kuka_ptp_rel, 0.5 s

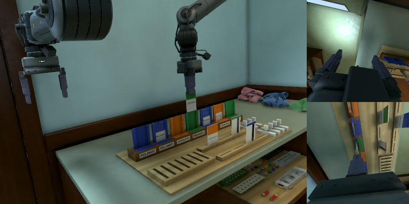R joints 63 41 -101 90 -61 -20 46, 424 -233 202, 0 0 -100, -100 0 0, 1. L joints 16 1 3 83 2 -100 -5, 526 277 259, 0 0 -100, 0 -100 0, 94. Torso joints 691. Base. Camera -225 380 349, 82 -54 -20, -56 -82 -9

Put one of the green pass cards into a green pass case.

R: PTP_REL {A1 -0.73, A2 -0.61, A3 -0.21, A4 -1.34, A5 0.97, A6 -0.06, A7 -0.81}
R: GRIP(0.0)
